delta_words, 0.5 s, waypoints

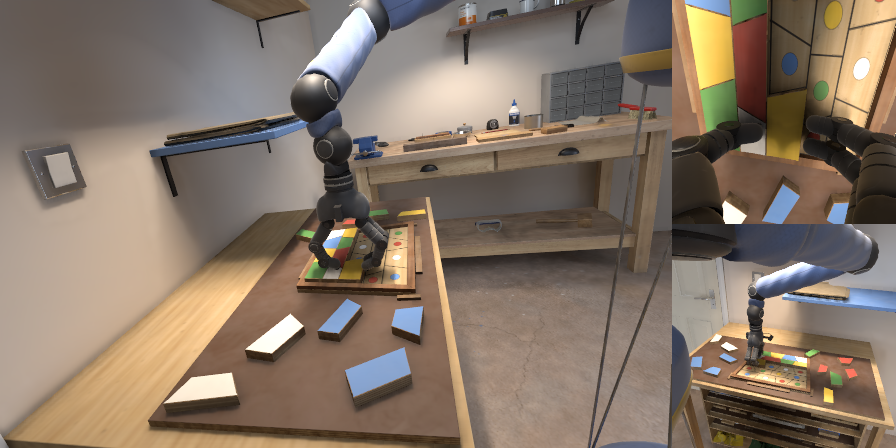R -20 344 702, 0 100 0, 98 0 -20, 49, tips 0 -36 160, 15 35 161, -15 35 161. Base. Camera 388, -5 32 94, 99 16 0

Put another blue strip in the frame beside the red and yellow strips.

R right 10 up 13 near 22 ccw 20 open 1t500500500i500500500m500500500
